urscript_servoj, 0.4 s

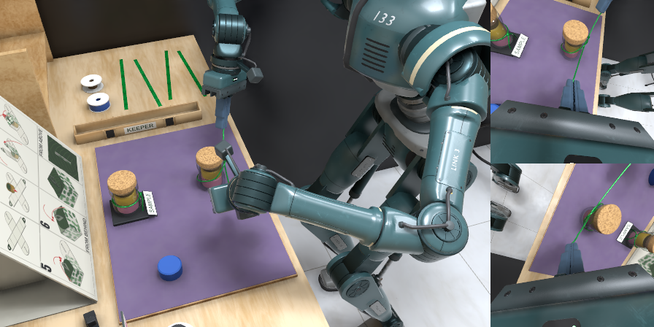R joints 85 27 -81 107 -102 81 -52, 451 -11 968, 21 25 -94, 71 63 33, 0. L joints 51 51 -41 92 -76 84 -59, 487 203 957, 0 -69 -72, -100 -1 0, 1. Torso joints 376. Base. Camera 659 910 1714, -20 -71 -68, -95 30 -3
servoj([1.4750, 0.4722, -1.4202, 1.8725, -1.7861, 1.4057, -0.9105]) # right
rq_move(255) # right
servoj([0.8839, 0.8919, -0.7157, 1.5982, -1.3184, 1.4605, -1.0347]) # left
rq_move(253) # left
set_torso([0.376])
set_base([0.000, 0.000, 0.0000])

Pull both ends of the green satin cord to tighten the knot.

servoj([1.3924, 0.5724, -1.4044, 1.9379, -1.8283, 1.3280, -0.7412]) # right
servoj([0.9285, 0.8595, -0.7635, 1.5163, -1.3670, 1.5461, -1.1455]) # left
rq_move(255) # left
set_base([0.000, 0.000, -0.0001])
